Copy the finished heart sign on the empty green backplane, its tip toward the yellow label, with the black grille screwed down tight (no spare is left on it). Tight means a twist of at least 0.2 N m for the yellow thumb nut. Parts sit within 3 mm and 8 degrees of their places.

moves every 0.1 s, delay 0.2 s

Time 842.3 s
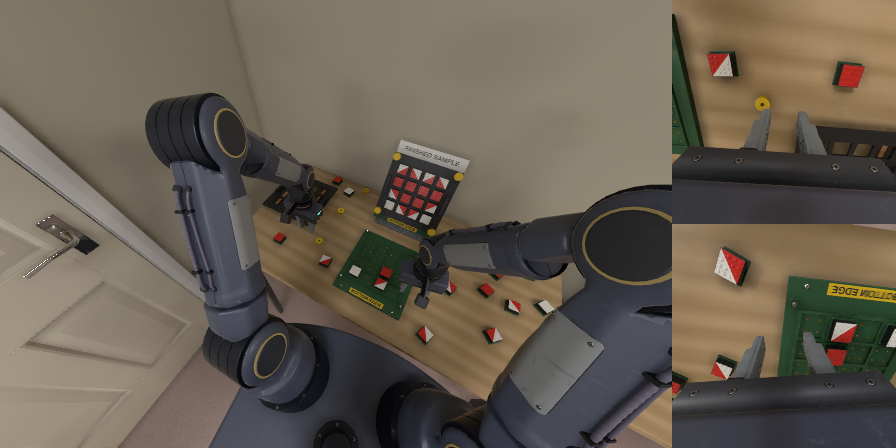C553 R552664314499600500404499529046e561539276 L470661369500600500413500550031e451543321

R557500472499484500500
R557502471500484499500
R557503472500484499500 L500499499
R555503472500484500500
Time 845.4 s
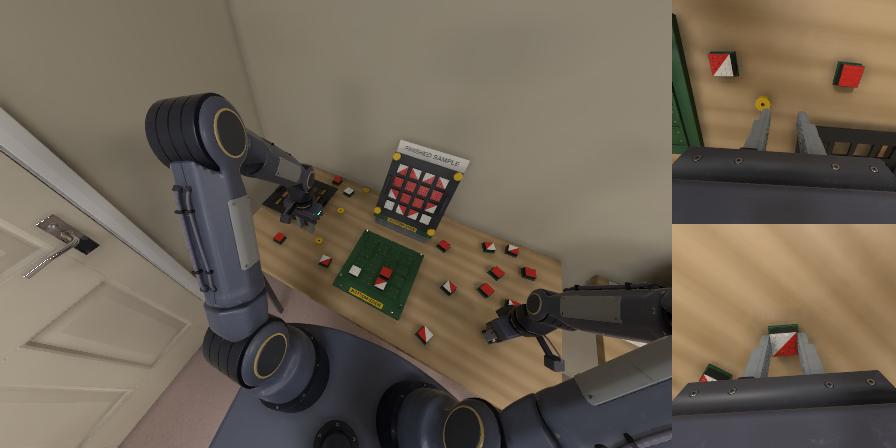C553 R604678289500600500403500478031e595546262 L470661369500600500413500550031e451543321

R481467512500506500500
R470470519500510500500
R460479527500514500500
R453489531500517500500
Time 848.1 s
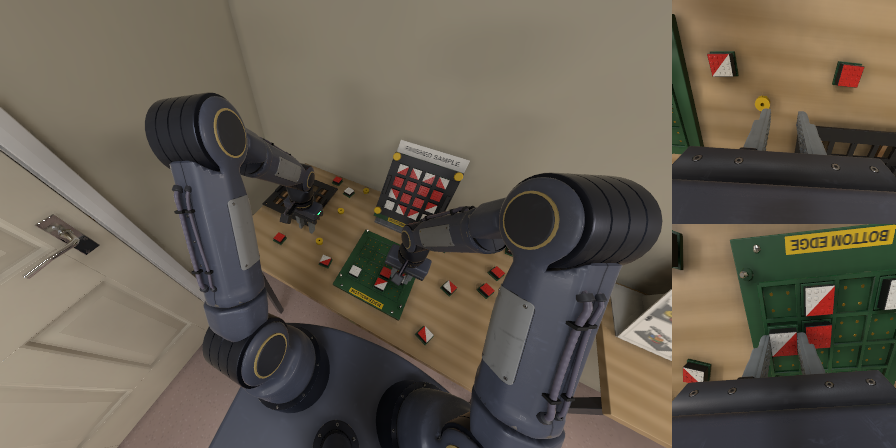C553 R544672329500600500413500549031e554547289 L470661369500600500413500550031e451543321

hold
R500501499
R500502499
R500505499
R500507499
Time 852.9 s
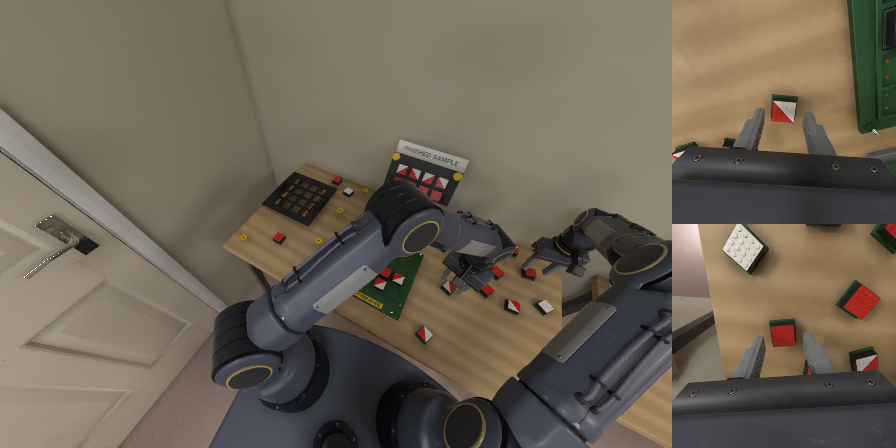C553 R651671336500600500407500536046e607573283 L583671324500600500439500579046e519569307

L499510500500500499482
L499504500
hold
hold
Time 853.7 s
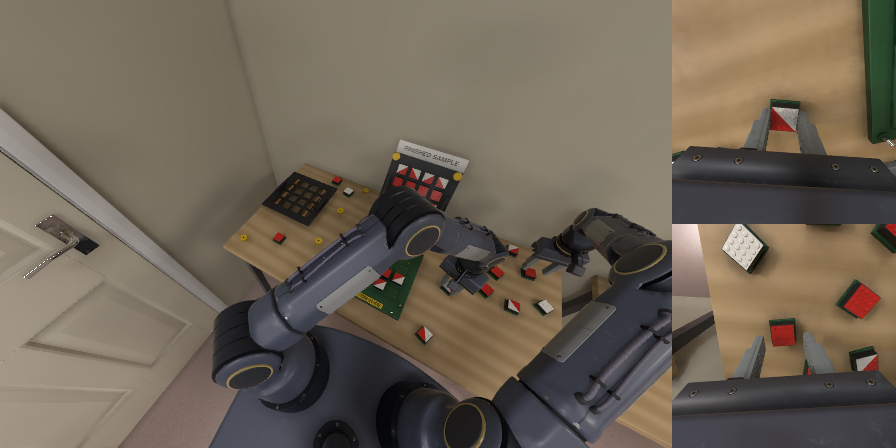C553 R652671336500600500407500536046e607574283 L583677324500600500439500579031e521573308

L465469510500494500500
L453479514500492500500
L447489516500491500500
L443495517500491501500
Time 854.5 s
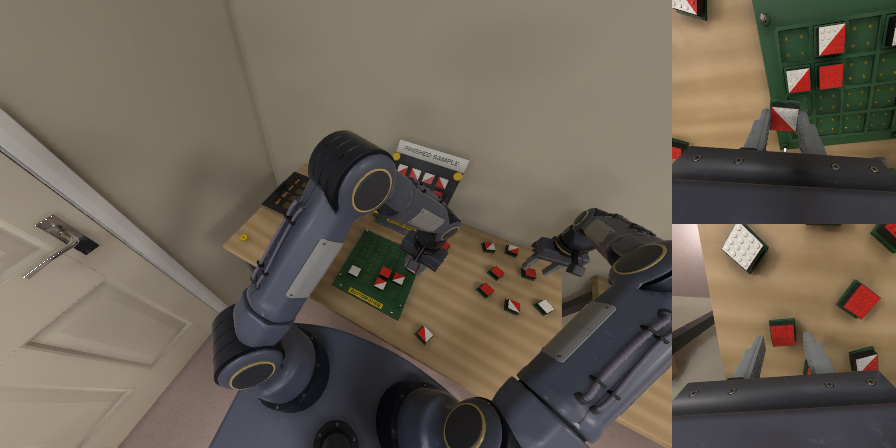C553 R652671336500600500407500536046e607574284 L550663335500600500425500566031e499551312

L444503517500491501500
L448504516500491501500
L456505513500493500500
L468507510500495500500
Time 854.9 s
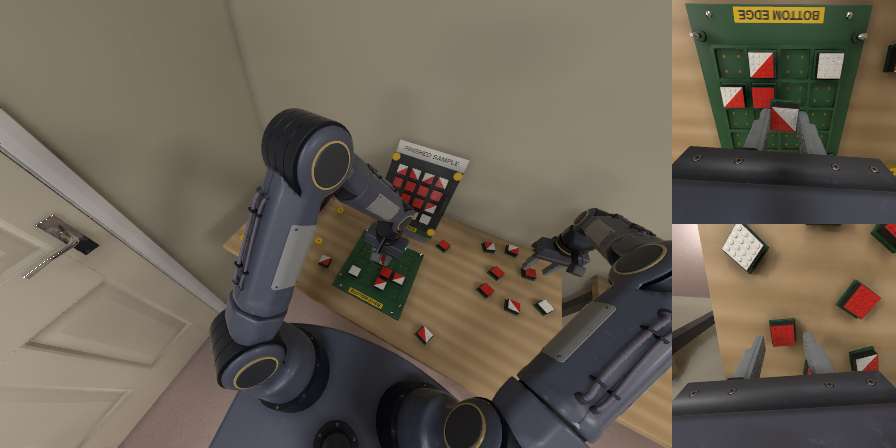C553 R652671336500600500407500536046e607574283 L527664342500600500417500555031e485545315

L479510506500497500500
L490514502
L496516500
L499511499501500501500
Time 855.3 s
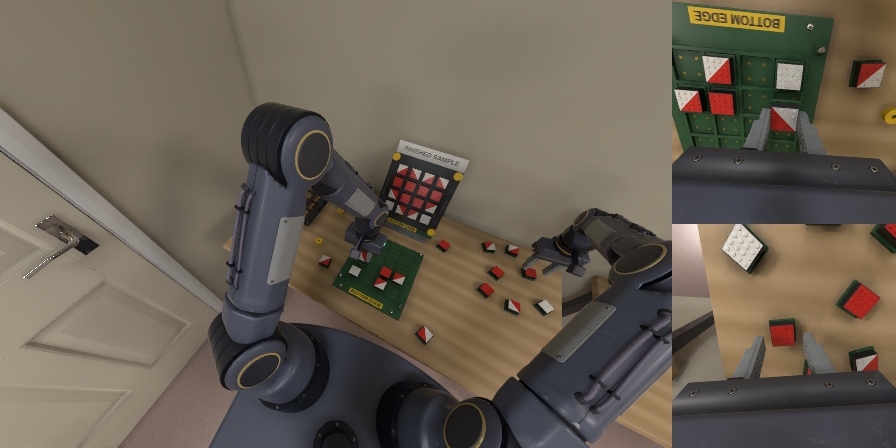C553 R652671336500600500407500536046e607574283 L515668346500600500413501550031e479545318

hold
hold
hold
R500509499 L500502500
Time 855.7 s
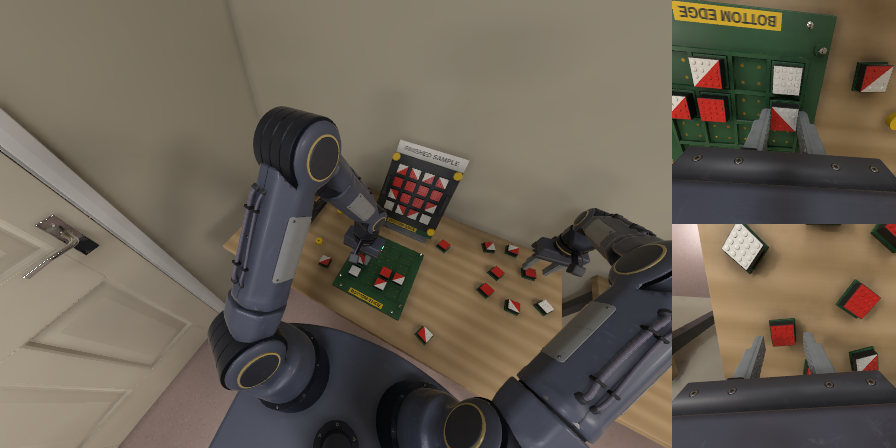C553 R652671336500600500407500536046e607574283 L515672346500600501413499550031e482547319

R500517500 L500504501
R500517500 L500506500
R500510500501499500482 L499507500500499499503
R499504499
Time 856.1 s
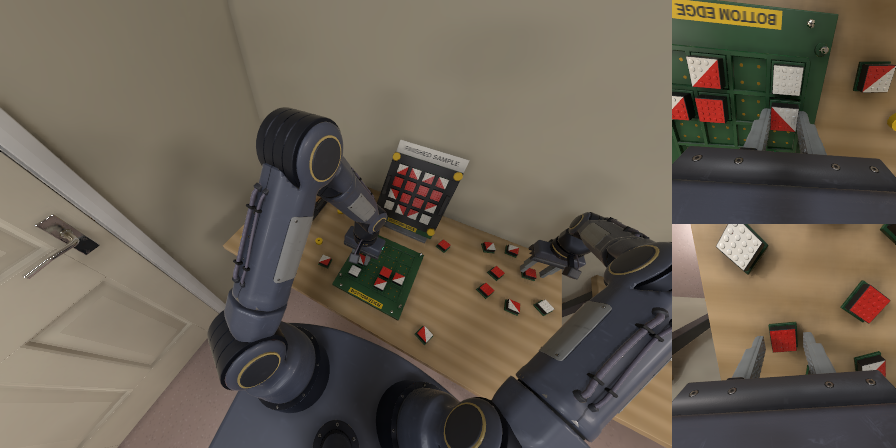C553 R652676336500600500407500536046e608576284 L515673346499600500413499550031e482547320

R499501499500500500500 L499501499500500500500
hold
R498496499
R495485500
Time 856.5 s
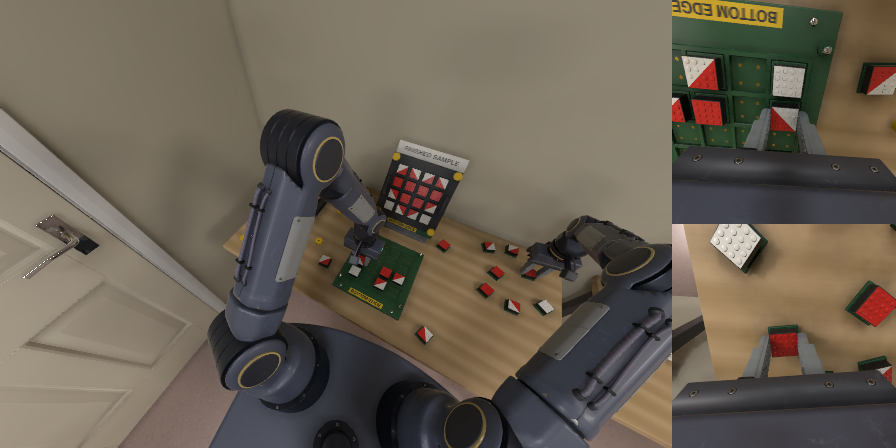C553 R652678336500600500407500536031e609578285 L515675346500600500413500549034e483549321

R490473500 L499499500
R477467501500501500500 L499498500
R462471502500502500500 L499495500
R449480504500502500500 L499487499
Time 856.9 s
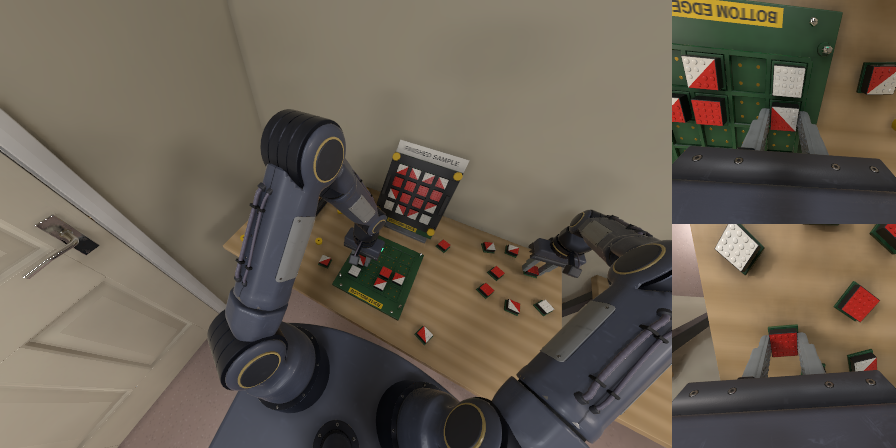C553 R650671336500600500407500536031e607574284 L515674346500600500413500549034e483549321

R441489504500502500500 L498480500500500499512
R438494503500502500500 L491480502
R437495504500502500500 L481484506
R438496504500502500500 L467489510
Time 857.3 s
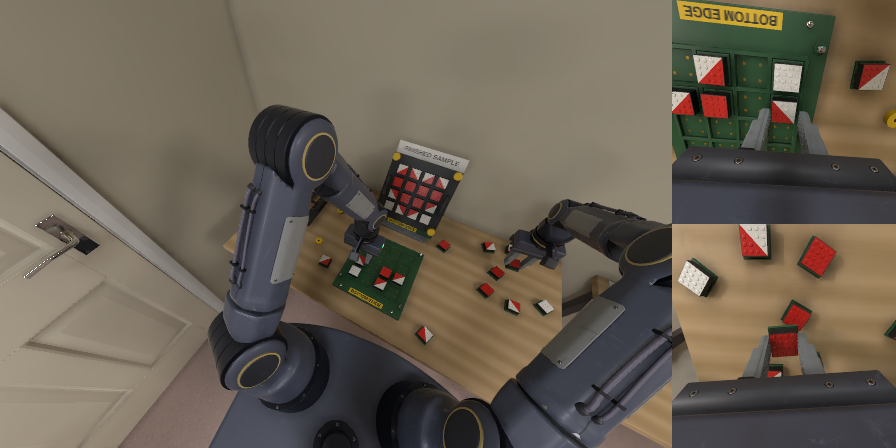C553 R629664338500600500408500539031e598561282 L515669346500600500413500549035e481546319

R437497504500503500500 L457492514
R437498504 L453494515
R438499504500502501500 L453495515
R438500504500502501500 L452497516500501501500
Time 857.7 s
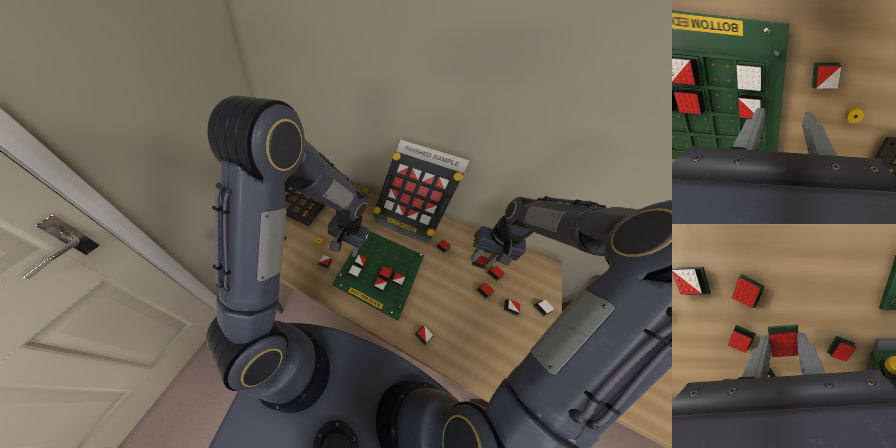C553 R603663340501600501409500542031e587553283 L501665351501600500413500549046e470542318

R439500504500503500500 L453498515
R438501504 L452499516
R439502503500502500500 L453499515
R438503503500502501500 L453501515
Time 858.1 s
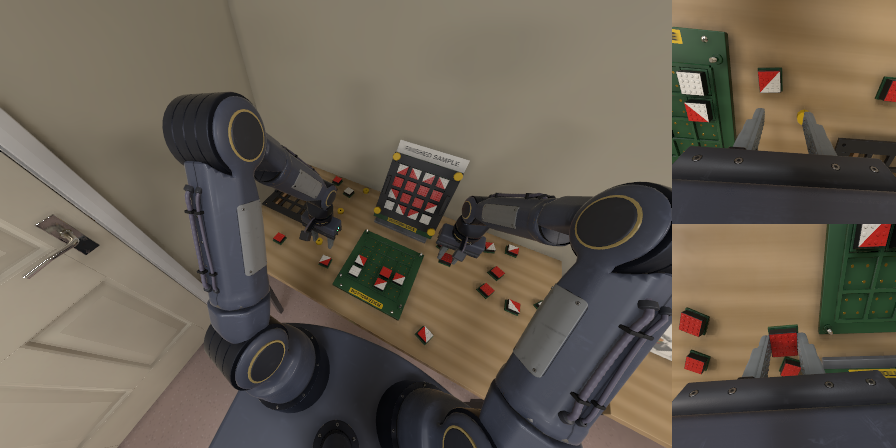C553 R578663342501600500411500545031e575549286 L482663357500600500413500550046e458541319

R438503504500503501500 L453502516
R445504503 L454503516
R452504503500502500500 L454503515
R466506502 L458503514
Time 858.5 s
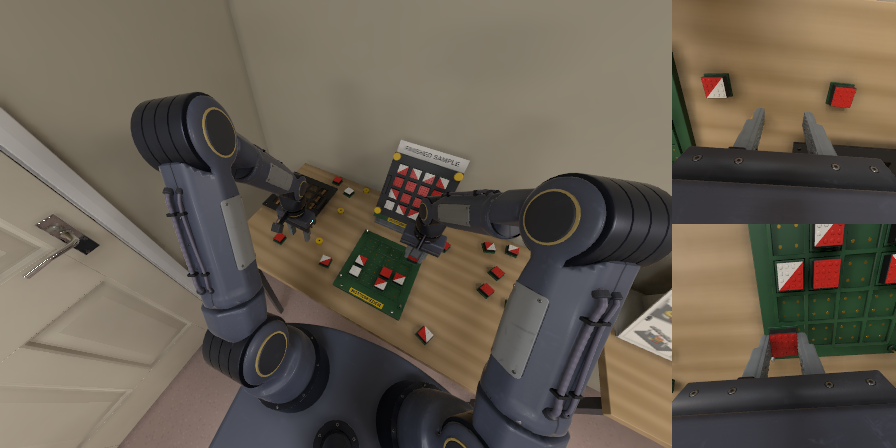C553 R553665343500600500412500548031e561548290 L463664364500600500413500550046e448543320

R479509501 L463505512501501500500
R491513500 L475512508
R497515499 L485517504
R500511498 L493513501
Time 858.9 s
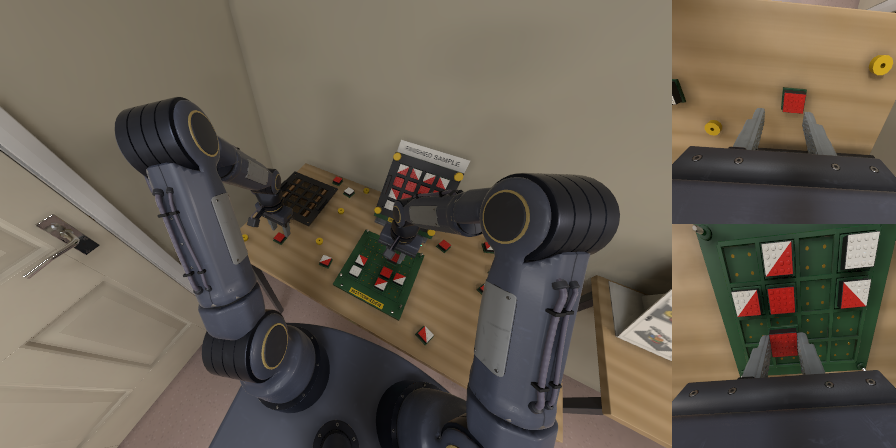C553 R540668344500600500413501549031e552550293 L446667370500600500414500551046e440545322

hold
hold
R501499499
hold
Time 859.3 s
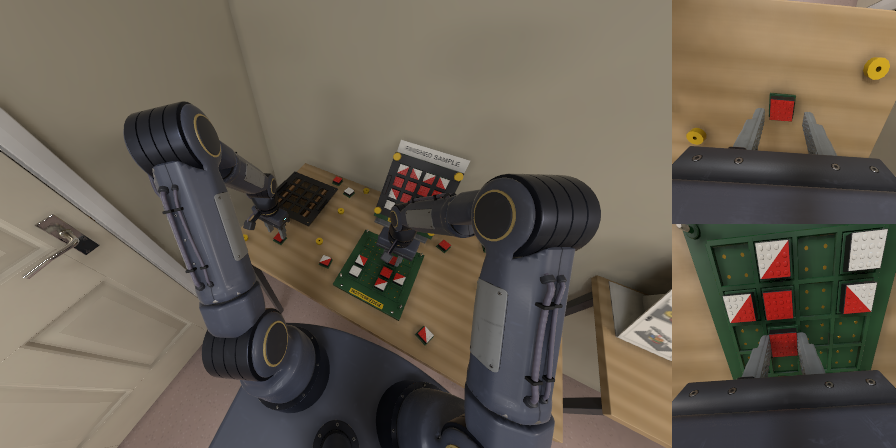C553 R540672344500600500413500549031e551553295 L443671371500600500414500551046e439548325

hold
R501500498 L502499499
R502500498
L502499499
hold
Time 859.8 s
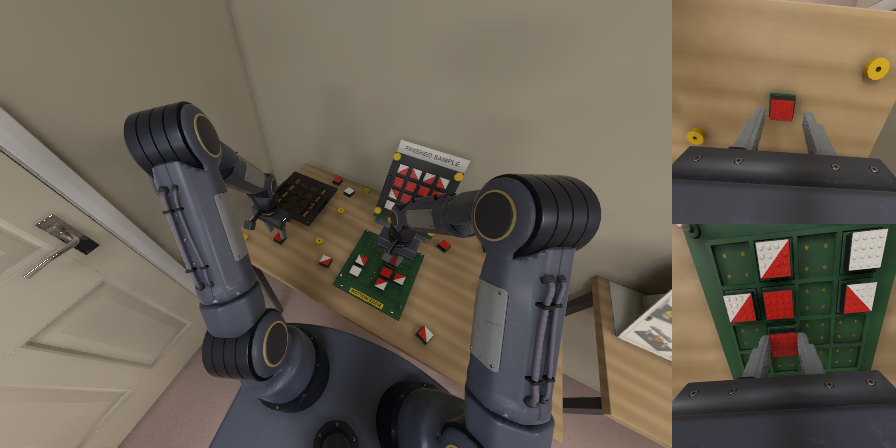C553 R540672344500600500413500549031e551553295 L443671371500600500414500551046e439548325

hold
hold
R501502499 L501508498
R501504499 L501517497
R501507499 L501518497
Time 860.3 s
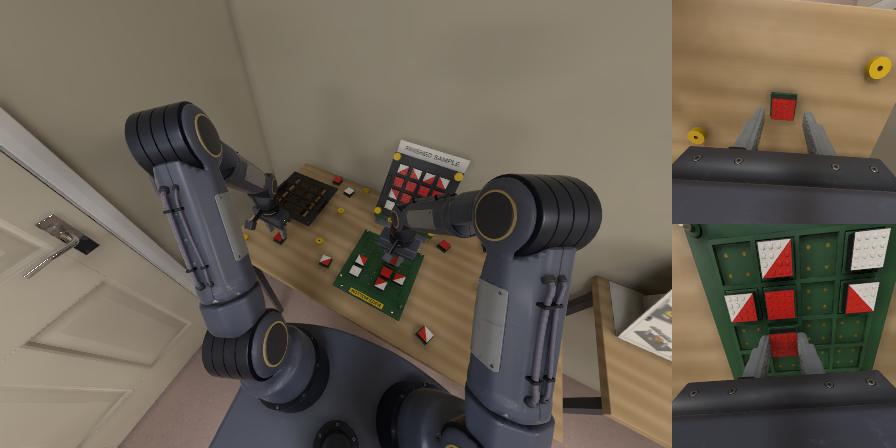C553 R540672344500600500413500549031e551553295 L444671371500600500414500551046e439548325

R500507499500500500503 L500511499500500500482
L500504499
R501501499
hold
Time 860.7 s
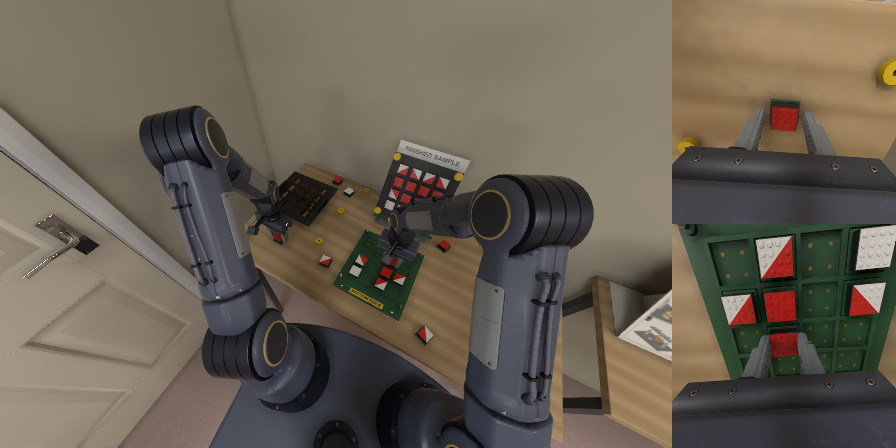C553 R540674344500600500413500549031e551554297 L444677370500600500414500551046e440552329

hold
L501499499
L501497499
L504485498
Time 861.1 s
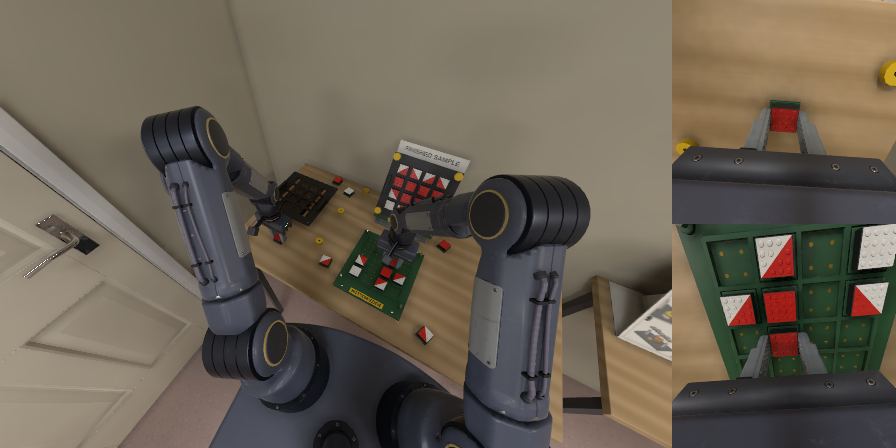C553 R540675344500600500413500549034e551554297 L444678370500600500414500551031e440552329

R500499499 L508473497
R500497498 L518467495
R500495499 L529471493
R501487499 L540479491
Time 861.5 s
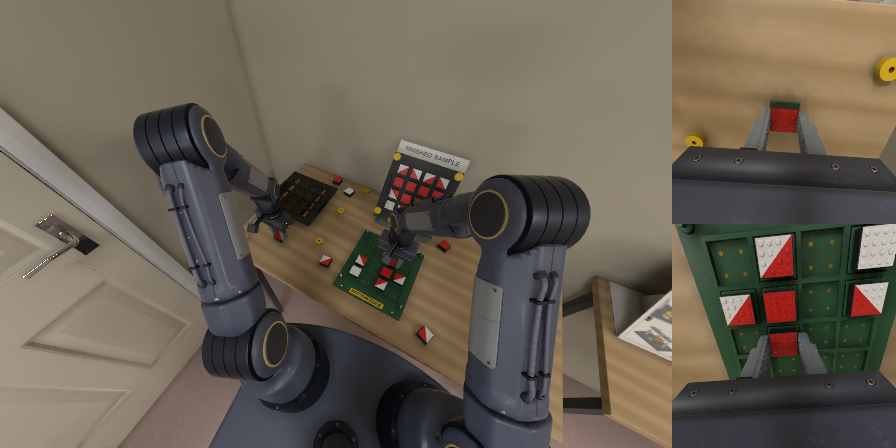C553 R540675344500600500413500549034e551554297 L445672370500600500414500551031e440549326

R503480499501501500512 L545489490
R512478498500502500500 L548494489
R525482496500504500500 L548497489500499500500
R543488495500507500500 L548498490
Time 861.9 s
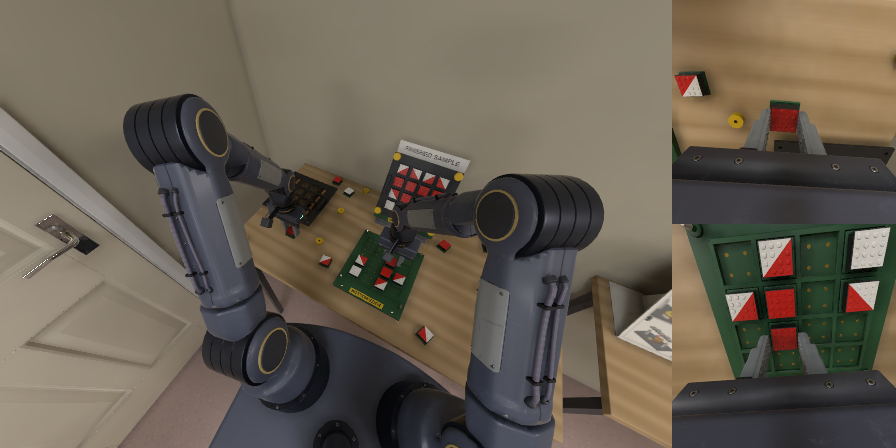C553 R541670344500600500413500550034e552552294 L460664367500600500414500551031e446543320

R557491494500509500500 L549498489
R564494493500510500500 L548498489
R565496493500511500500 L548499489
R566497492500511500500 L548501490
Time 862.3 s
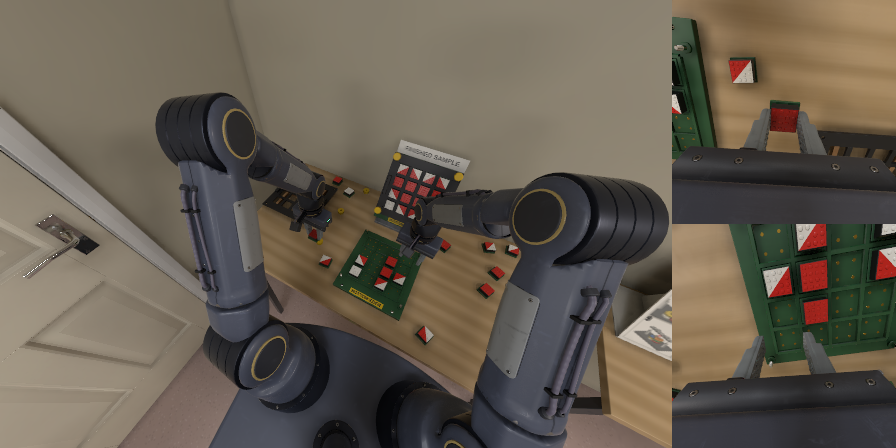C553 R556665343500600500418500557046e560548290 L480663363500600500413500550031e456543321

R564499493500510500500 L547502490
R565499493500511500500 L547503490
R564501493500511500500 L547503490
R563502493500510500500 L542504490499499500500
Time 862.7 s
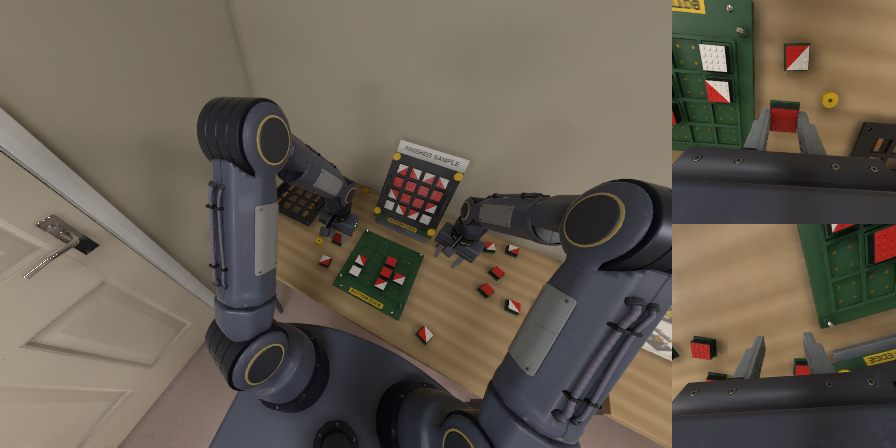C553 R583663340500600500427500569046e573549286 L499664359500600500413499550031e467544321

R564504493500510499500 L537505491
R557505494500509499500 L526506494500500499500
R549506495500508499500 L516509496
R534512496500506500500 L506513498
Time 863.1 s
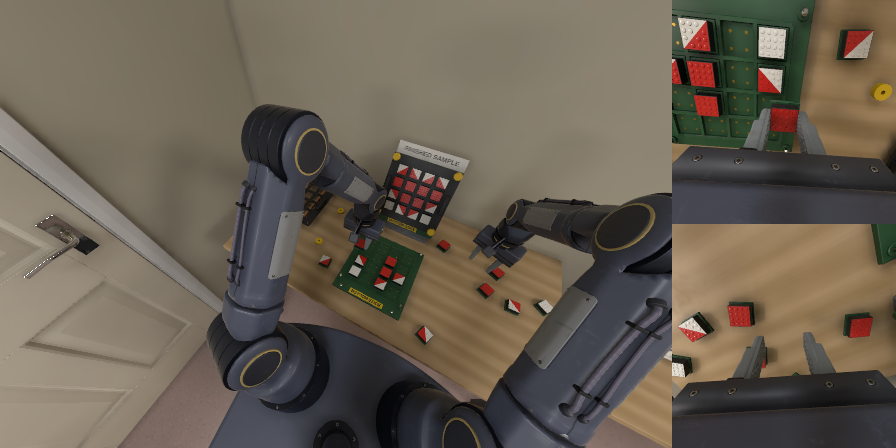C553 R609665338499600500439500579046e585553285 L516665356499600500413500549031e479547322

R521518497500504500500 L501516499
R509513499 L499511500
hold
hold
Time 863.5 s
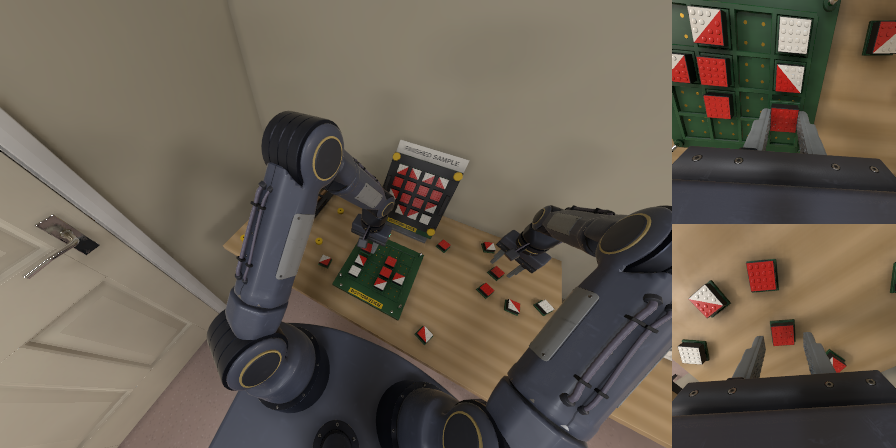C553 R625670336499600500446500584046e592560287 L521671355500600500413500550031e483551323

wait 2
L499500499
R498499500
R497499500
hold
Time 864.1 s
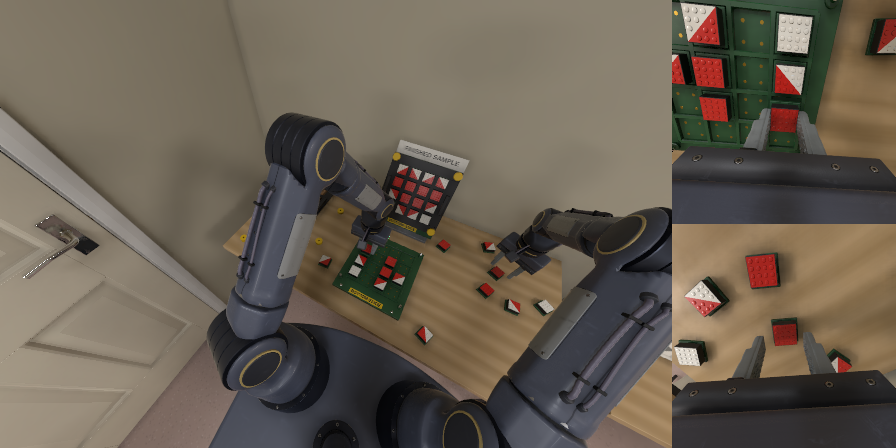C553 R626671336500600500446500584046e593561287 L521672355500600500413500550031e484551324

hold
hold
R500508500 L499501499
R501517500 L498503500
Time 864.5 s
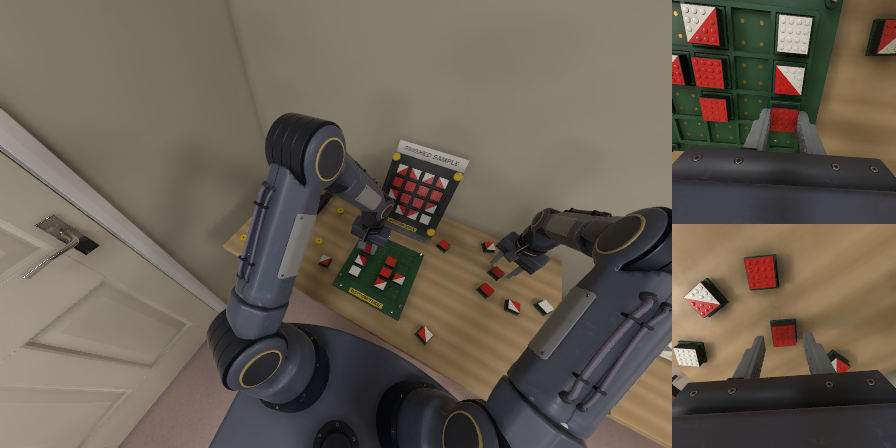C553 R625671336500600500446500584046e592561287 L521672355500600500413500550031e484551324

R500517499 L498506500
R500511499500500500482 L499507500500500500503
R499505499
hold
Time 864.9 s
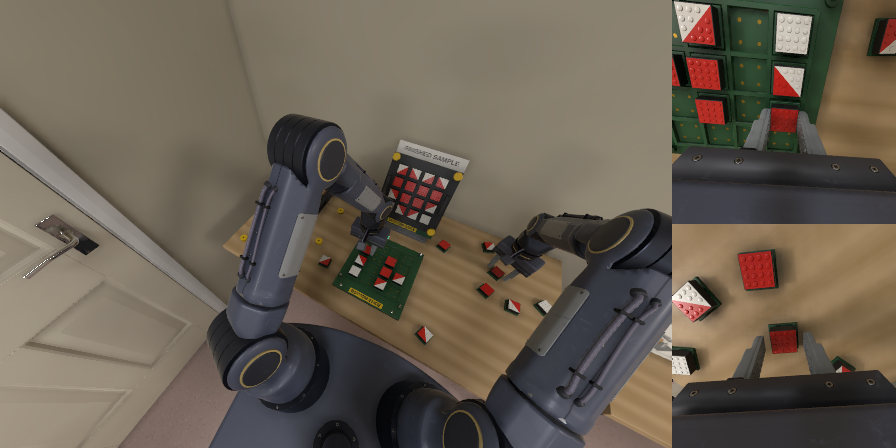C553 R626677336500600500446500584046e594564289 L521674355500600500413500550031e484552324

hold
hold
hold
R499496499
R495485500
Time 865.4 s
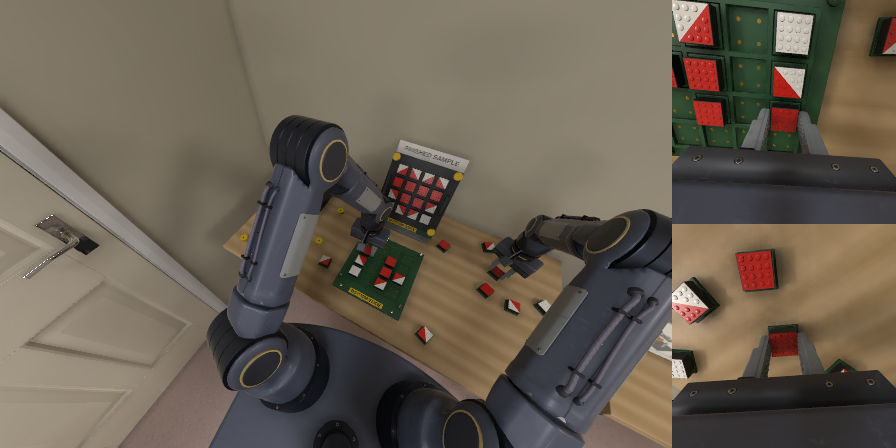C553 R626678336500600500446500584031e594565289 L521674355500600500413500550034e485553325

R489473500500498499500
R476467500500495499500 L499498499
R461469500500493500500 L499495499
R448479501500491500500 L499487499
